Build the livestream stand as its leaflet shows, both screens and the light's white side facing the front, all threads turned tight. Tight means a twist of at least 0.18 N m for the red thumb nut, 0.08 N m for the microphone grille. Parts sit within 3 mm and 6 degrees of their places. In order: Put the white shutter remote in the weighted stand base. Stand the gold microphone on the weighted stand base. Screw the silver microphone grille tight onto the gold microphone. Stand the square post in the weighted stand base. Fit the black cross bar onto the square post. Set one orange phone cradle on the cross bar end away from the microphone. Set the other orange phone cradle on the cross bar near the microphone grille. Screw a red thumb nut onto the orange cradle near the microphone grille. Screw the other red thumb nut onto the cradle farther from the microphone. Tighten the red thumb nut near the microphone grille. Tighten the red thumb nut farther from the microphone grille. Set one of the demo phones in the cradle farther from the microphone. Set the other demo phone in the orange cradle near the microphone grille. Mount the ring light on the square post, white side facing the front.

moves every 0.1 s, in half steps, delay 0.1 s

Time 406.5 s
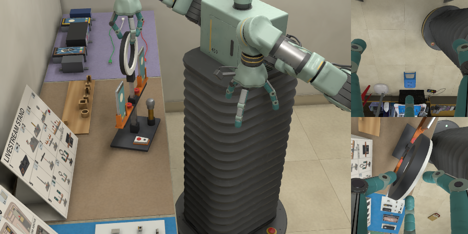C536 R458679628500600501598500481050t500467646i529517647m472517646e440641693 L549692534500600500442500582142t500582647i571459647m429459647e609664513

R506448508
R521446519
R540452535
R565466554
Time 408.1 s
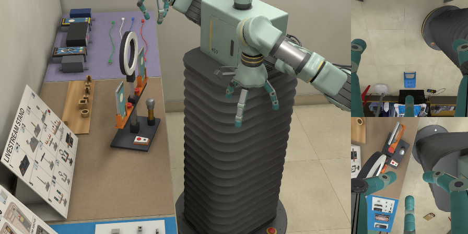C536 R481671647500600501598500480050t500467646i529517647m472516646e443636701 L549692534500600500442500582142t500582647i571459647m429459647e609664513

hold
hold
hold
hold
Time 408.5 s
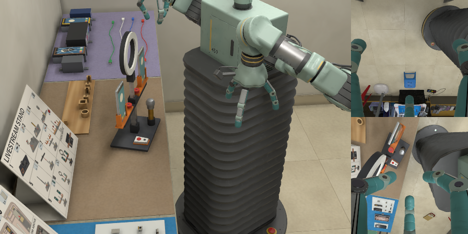C536 R481671647500600501598500480050t500467646i529517647m472516646e443636701 L549692534500600500442500582142t500582647i571459647m429459647e609664513

done
